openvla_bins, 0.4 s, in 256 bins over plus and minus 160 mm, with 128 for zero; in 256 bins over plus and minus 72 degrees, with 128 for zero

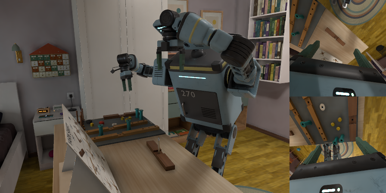R -118 -50 1475, 13 99 4, -38 1 93, 110. L 114 -128 965, 3 98 22, 73 13 -67, 110. Base. Camera 482, -3 -98 -22

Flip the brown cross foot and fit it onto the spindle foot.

118 124 157 143 130 136 255 128 128 128 128 128 128 255 128 128 128
